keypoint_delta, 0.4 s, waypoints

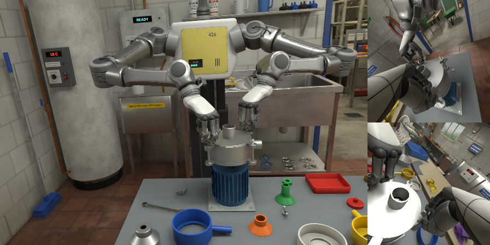R 55 337 801, 0 100 -1, 55 0 -83, 11, tips 16 35 134, 26 62 135, 6 62 136, -11 44 68. L 210 338 900, 0 100 0, 83 0 55, 10, tips 16 -37 134, 25 -65 135, 7 -63 135, -11 -43 67. Base. Camera 602, -2 32 95, 100 7 0

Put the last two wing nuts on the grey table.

R482477522505500491494500509t501512497i499494498m500492497r500501495 L528473514491500495509500505t500488497i499506498m500506498r500499495 B500500500
